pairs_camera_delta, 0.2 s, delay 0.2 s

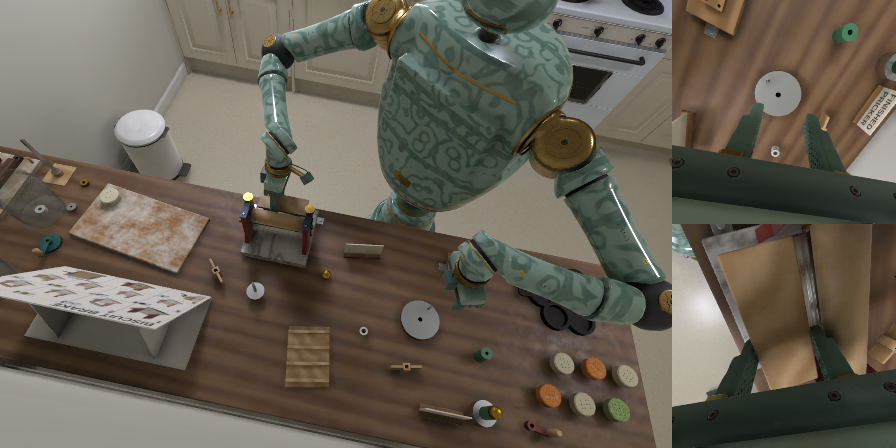R -168 -63 1060, -13 65 75, -17 73 -66, 55. L 274 163 849, 3 51 86, 5 86 -51, 44. Base. Camera 1014, 8 -48 -87

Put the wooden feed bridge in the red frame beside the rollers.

R: position x=+0 y=+4 z=+9 grip=-10 | L: position x=+0 y=+0 z=+0 | base forward=+0 left=+0 turn_left=+0.0
